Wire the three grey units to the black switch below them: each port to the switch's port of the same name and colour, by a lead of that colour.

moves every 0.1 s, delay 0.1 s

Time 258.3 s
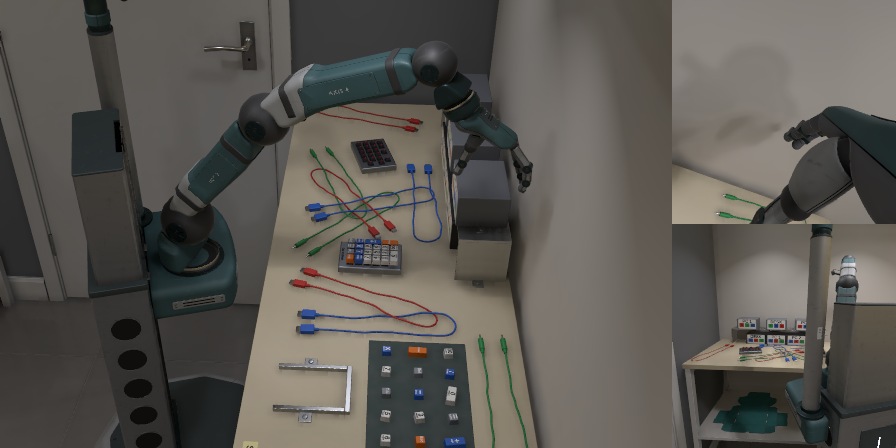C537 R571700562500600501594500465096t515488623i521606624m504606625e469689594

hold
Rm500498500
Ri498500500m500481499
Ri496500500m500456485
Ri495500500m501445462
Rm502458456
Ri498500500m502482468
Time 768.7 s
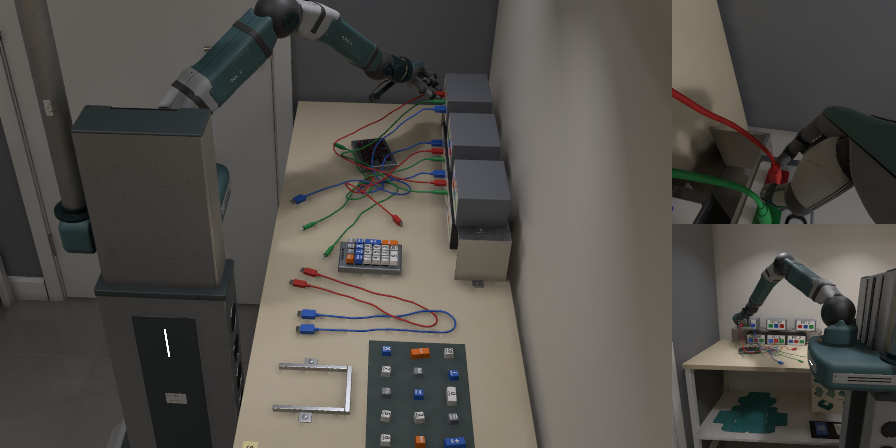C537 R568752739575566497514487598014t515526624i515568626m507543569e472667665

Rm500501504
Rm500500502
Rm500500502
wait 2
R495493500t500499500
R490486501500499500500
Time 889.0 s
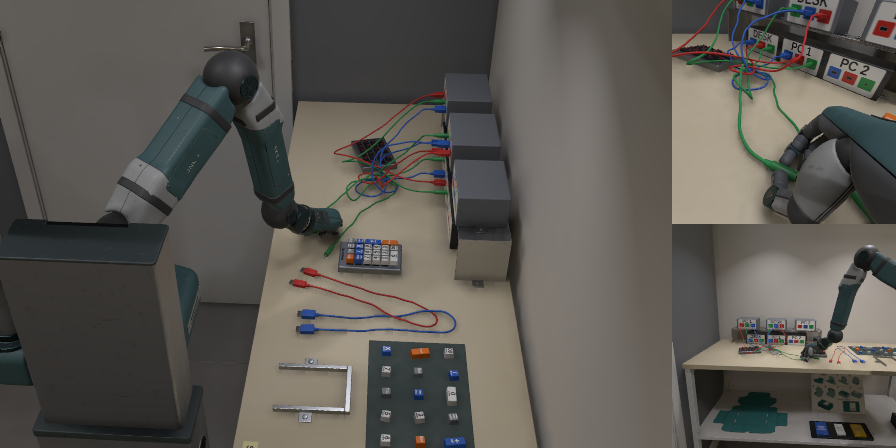C537 R493789637488588545596498529001t519534606i519556607m507544567e456662582

R499500501479476490500i500498499
R500500501481475489500t499501500
R500500502483474488500i500497499
R500500502485474487500t499502499m500501499
R499501502486474486500
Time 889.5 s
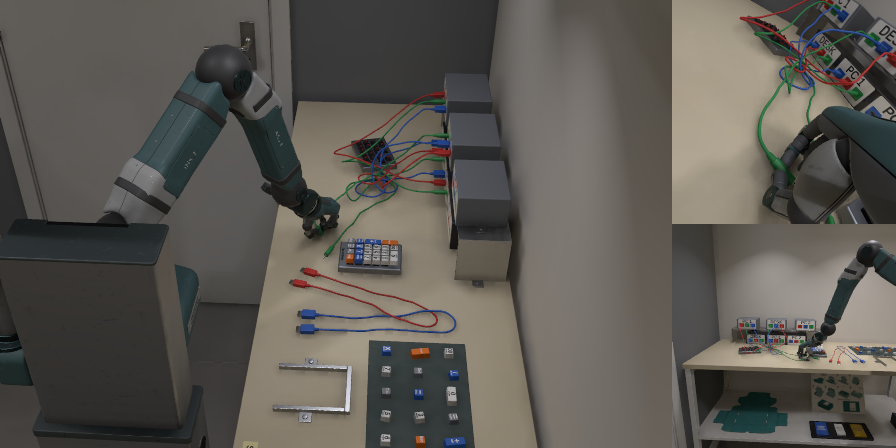C537 R494790636495600508574498568001t519534606i519556607m507544566e453659581

R499501501488473484500
R499501501489473483500m500500499
R499501501491474482500
R498501501492475481500
R498501500494475479500
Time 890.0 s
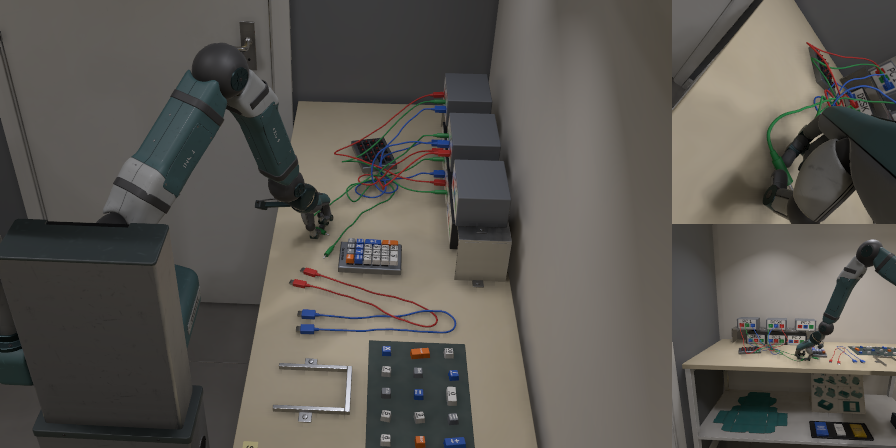C537 R495789636528596493531498595001t519534606i519556608m507544565e451658582

R498502500495476478500
R499502500497478476500
R499502500498479475500
R499502499500482476500
R499503499501486477500
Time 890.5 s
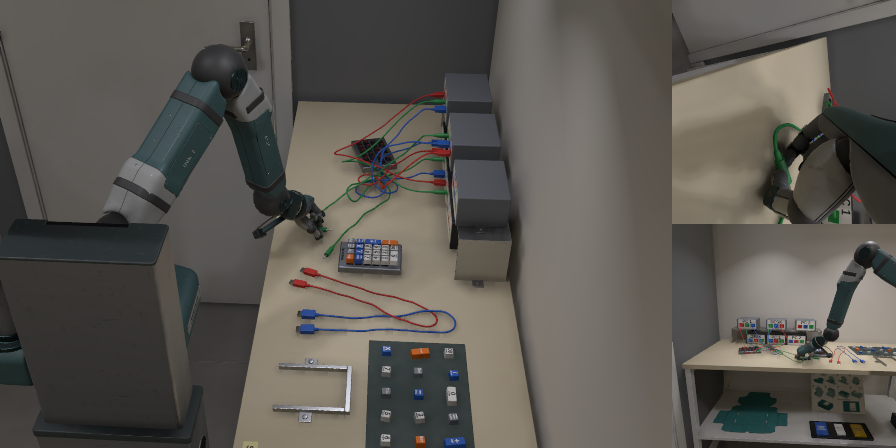C537 R495788637562579503496500600001t519534606i519556608m507544565e451660584

R500502499502490482500
R500502500502493487500
R500502500501496492500
hold
hold
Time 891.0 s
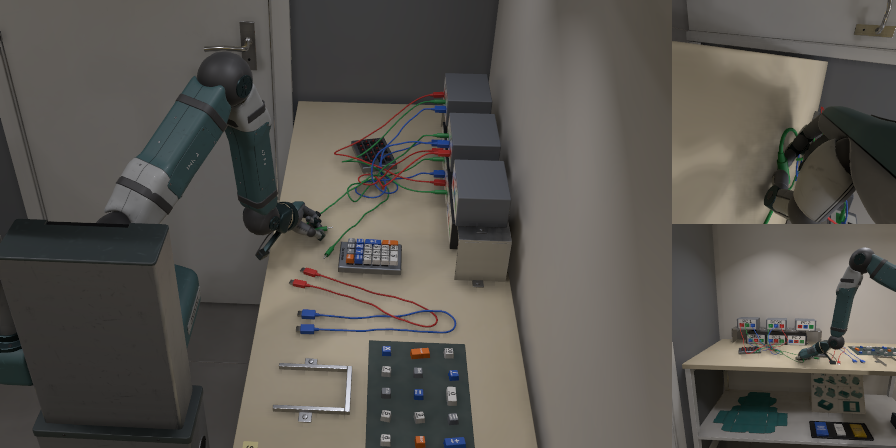C537 R496788637578561514482501598001t518534606i518556608m507544565e453665588

Rt500502499i501494497
R500501500t500507497i502490495m500500501
R500496500t501511494i503486492m499500500
R500489500t501512494m500500499
R500481500
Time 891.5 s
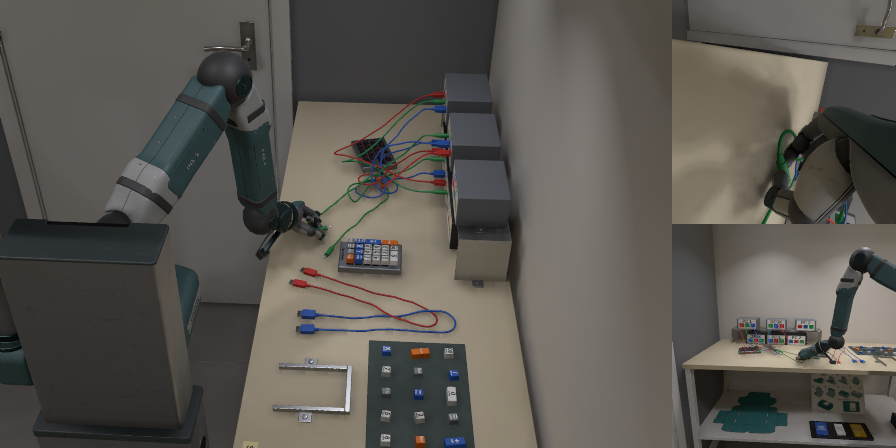C537 R496787637578561514482501598000t518534606i519555608m506544565e452665588

R500478500t501507497i502492496m500501498
R500479500t500505498i501493497
R500483500
R500490500t501506497
hold
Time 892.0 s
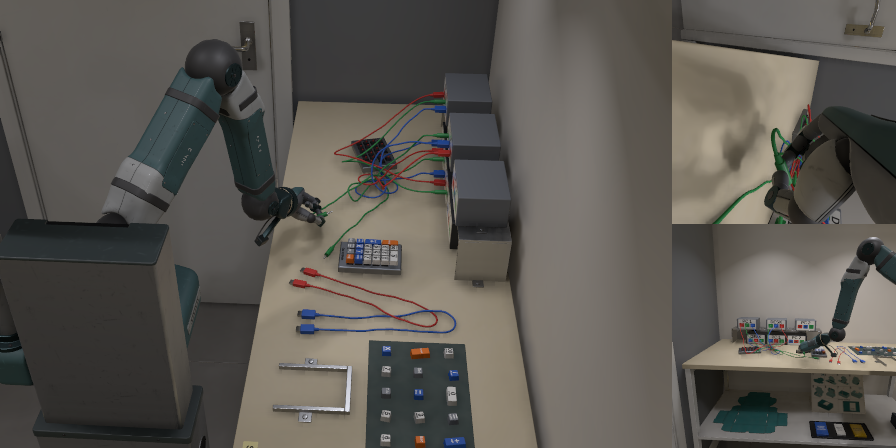C537 R496777637578561514482501598001t518534606i519555608m506545563e449657583

hold
hold
hold
hold
R509498501496501502500
R520495501492503505500
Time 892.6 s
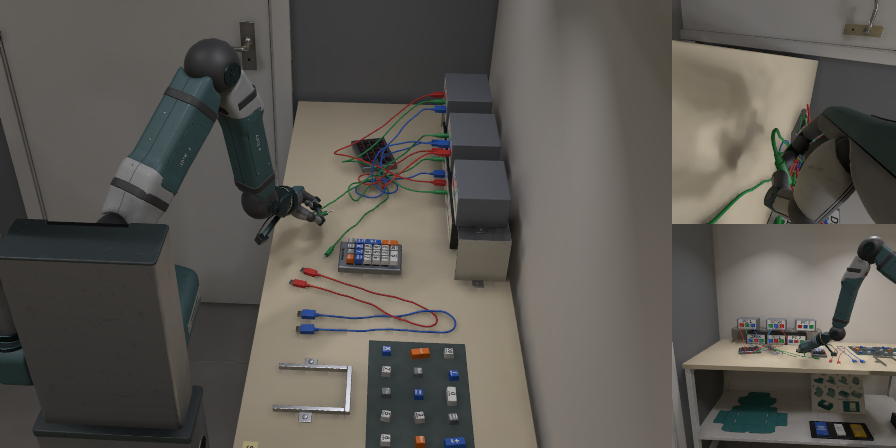C537 R496777637578561514482501598001t518534606i519555608m506545563e448656581

R533492501487504508500i502492495
R543490500484505510500
R549490501482505511500t501508496i502491494
R552492499482505512500t501509496i501490494
R553499496485505511500t501511495i501488493
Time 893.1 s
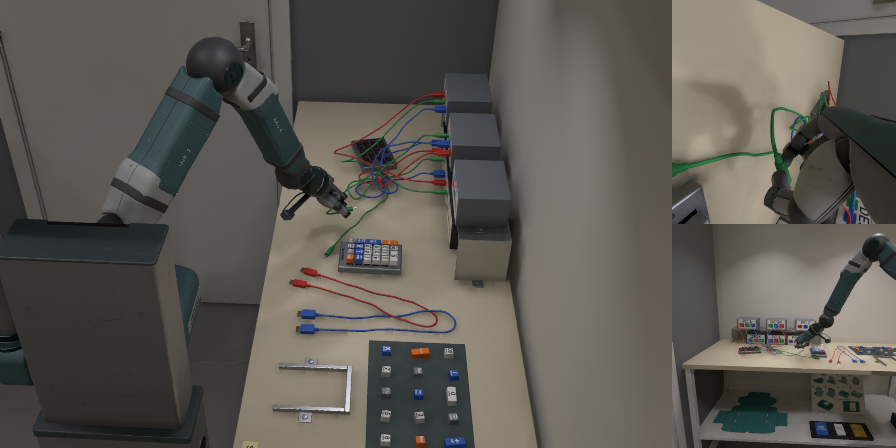C537 R513774637569572494487521597001t518534606i520555608m506545563e451654576

R552506493488506509500t501512494i502487492
R550512491491506508500t502514493i503486491
R550514490492506507500
R548515491494505505500
R544515492496504504500i503487491
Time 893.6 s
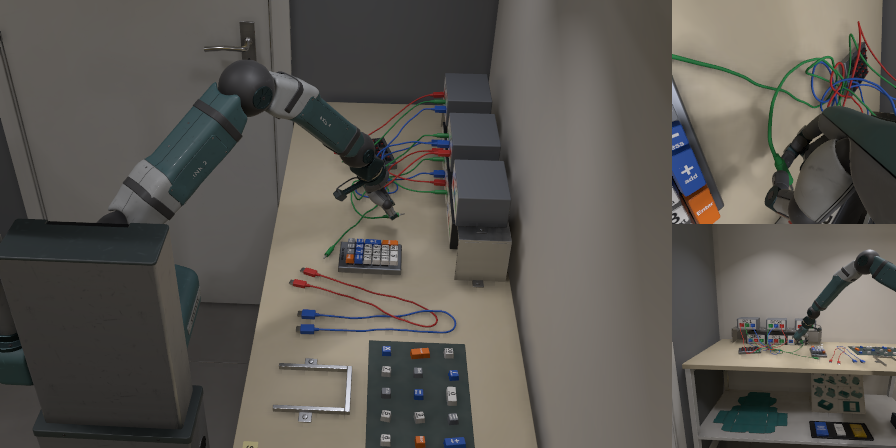C537 R541778632553579471492540591000t518535606i519554608m506545563e468670578

R536512495498504502500
R526509497
R514505499
Rt502512494i502488492
Rt502507497i502492495
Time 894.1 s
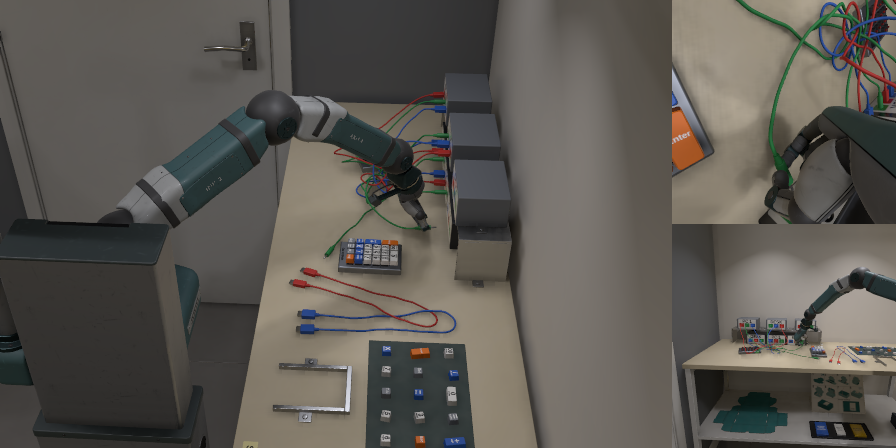C537 R555783630549580466495542590000t518535606i519554608m506545563e474680578

Rt502505498i501494496
Ri500493496
R500500500500501500500
Rt501506497
hold
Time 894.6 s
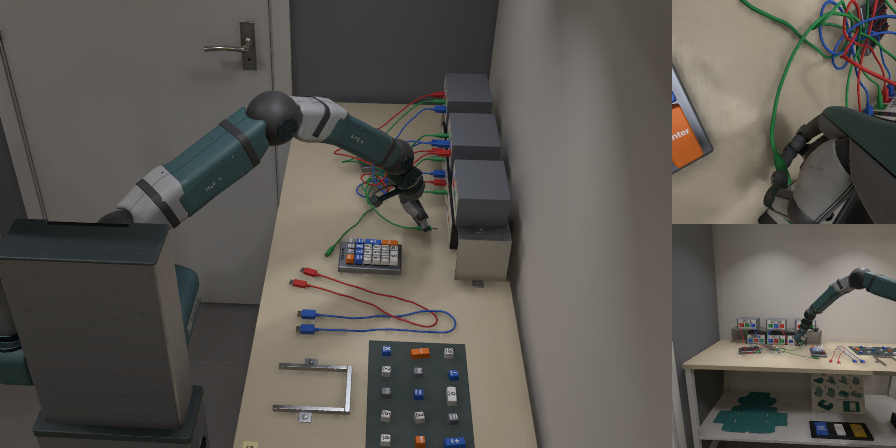C537 R555783630549580466495542591001t518534606i520555608m506545563e474680578

R504500500502501498500
R508500500505503495500
R511500499505503495500
R510500499503502497500
R507500500502501498500
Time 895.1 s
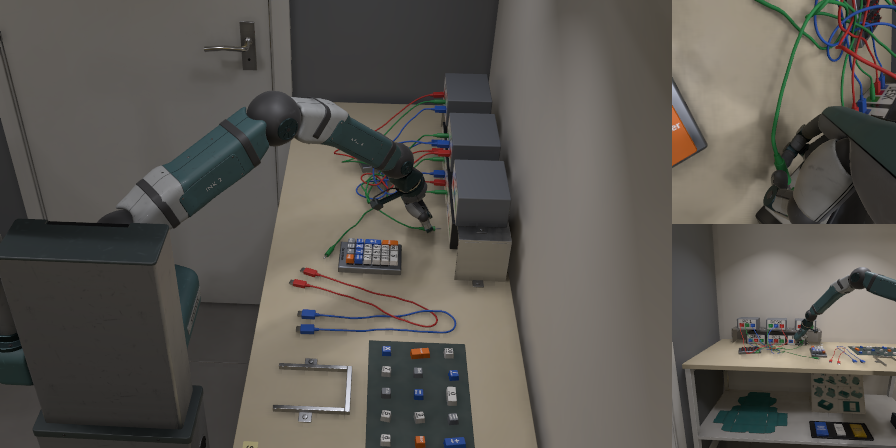C537 R558783630552579468500537593001t518534606i520555608m506545563e474679577

R503500501501501499500
hold
hold
R502500499498499501500
R504500499496498503500
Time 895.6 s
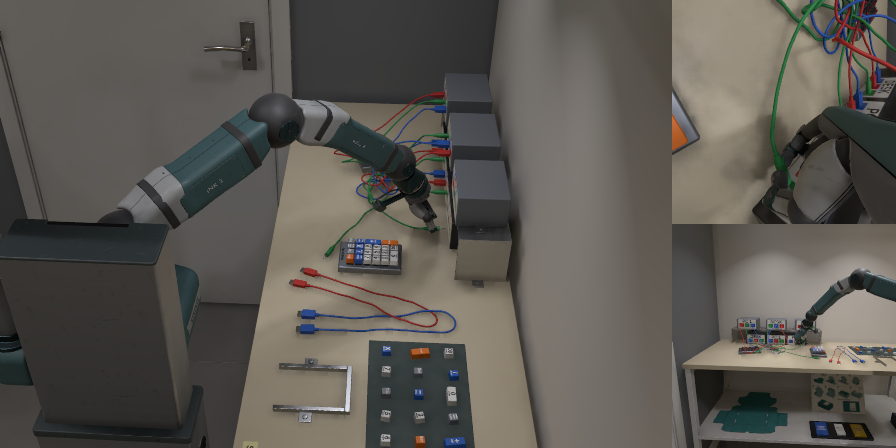C537 R560783630553579468501537593001t518534606i520555608m506545563e475681577

R504500499
R504500500
R504500499
R504500499
R504500500500501500500
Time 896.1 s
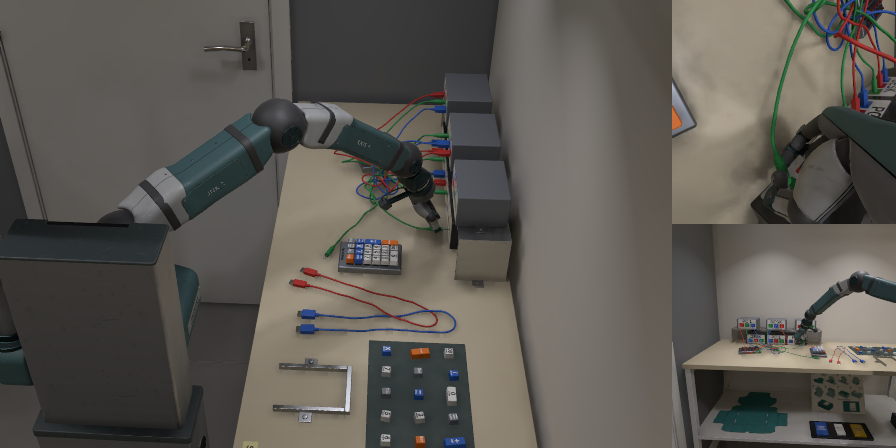C537 R562783629551579467499539592001t518534606i520555608m506545563e476683577

R503500500
hold
hold
Rt502507497i501492495
R501500500t502510495i501490493
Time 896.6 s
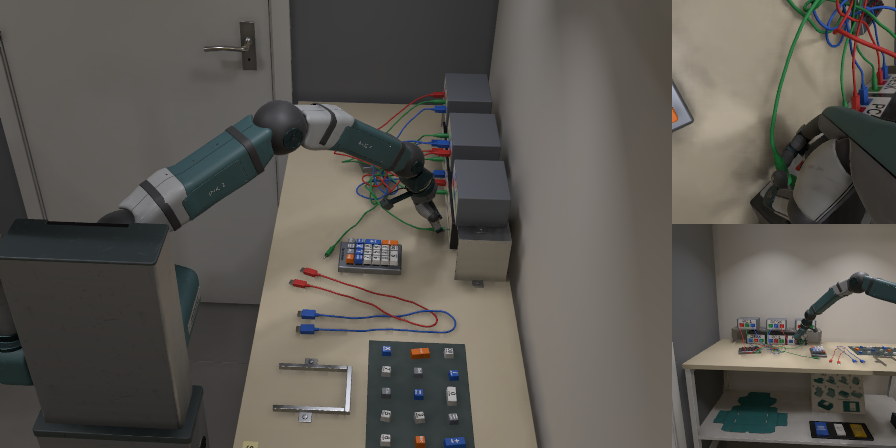C537 R562783629551579466500539592001t518534606i520555608m506545563e477684577

R503499500
R504498500i500489493
R505499500t501511495i497488492
R506500500500501500500t501514493i498486490
R507499499t502516492i501485489
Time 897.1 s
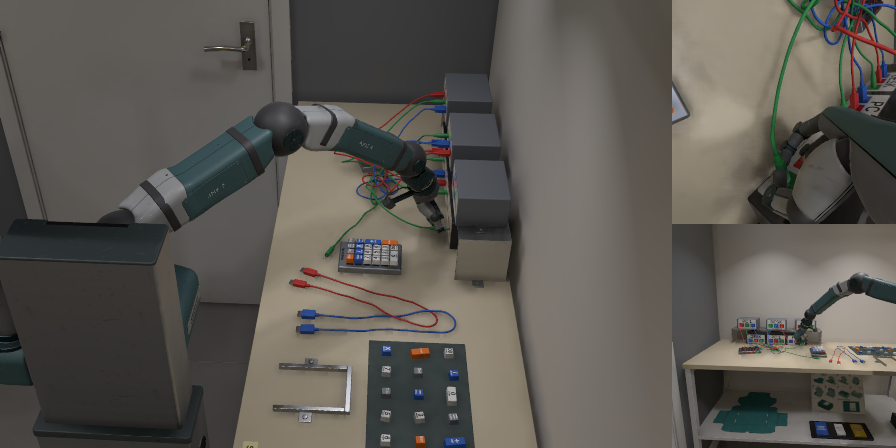C537 R564783630551579466500539592000t519534606i520554608m506545563e477685577

R506498498t502518490i503483488
R507497497t502520489i504481487
R509497498t503521487i505479484
R510497497501501500500t502520488
R510496497501502500500
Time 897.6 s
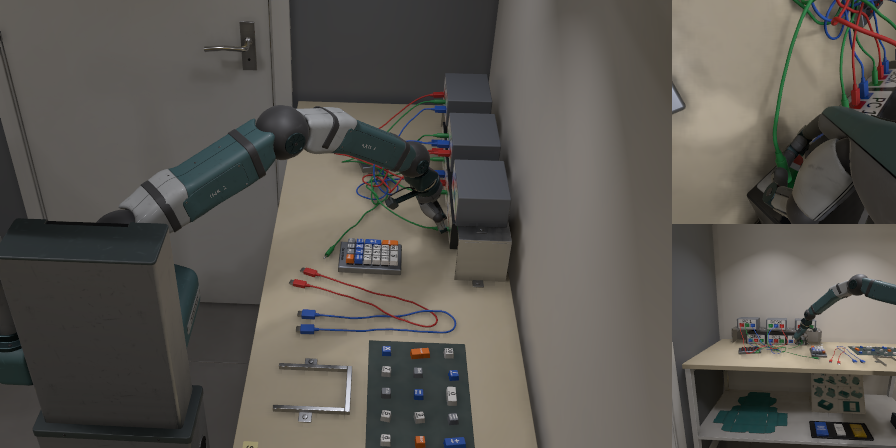C537 R566783629550579465500540592000t520536605i519555608m506545563e478687577

R510496497
R511495497t501520488
hold
hold
R508495499501501499500
hold
